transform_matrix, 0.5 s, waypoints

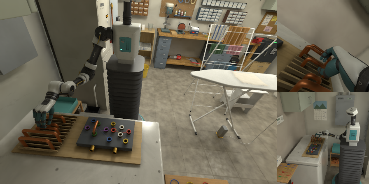R 623 -359 92, 51 0 -86, 86 -1 51, 27, tips 15 25 124, 24 68 125, 6 68 125, -10 41 66, -21 39 60. Base. Camera 1041 118 695, -79 1 -61, -5 100 8
matrix: 0.012 0.859 0.511 0.623 1.000 -0.012 -0.003 -0.359 0.003 0.511 -0.859 0.092; gripper: 0.027; thumb: 0.015 0.025 0.124; index: 0.024 0.068 0.125; middle: 0.006 0.068 0.125; ring: -0.010 0.041 0.066; little: -0.021 0.039 0.060
base: 0.000 0.000 0.000

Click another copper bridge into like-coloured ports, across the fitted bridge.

matrix: 0.012 0.859 0.512 0.628 1.000 -0.012 -0.004 -0.359 0.003 0.512 -0.859 0.083; gripper: 0.026; thumb: 0.015 0.028 0.124; index: 0.024 0.066 0.125; middle: 0.006 0.065 0.125; ring: -0.010 0.041 0.065
